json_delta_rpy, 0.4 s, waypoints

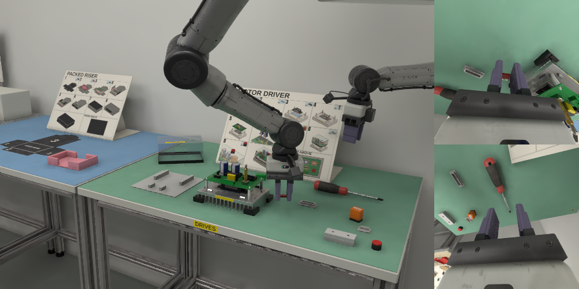R 293 -148 1028, 8 6 -100, 57 -82 0, 35. L 230 109 902, -4 1 -100, 44 90 -1, 18. Base. Camera -701 651 1349, 90 -34 -28, -35 -94 1

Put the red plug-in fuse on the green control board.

{"right": {"position": {"x": -0.1, "y": 0.1, "z": 0.0}, "rotation": {"roll": 0.3, "pitch": 0.0, "yaw": -0.1}}, "left": {"position": {"x": 18.3, "y": 25.1, "z": 63.7}, "rotation": {"roll": 5.6, "pitch": 14.1, "yaw": 26.4}, "grip": 0.11}, "base": {"forward": 0.3, "left": 0.3, "turn_left": 0.0}}
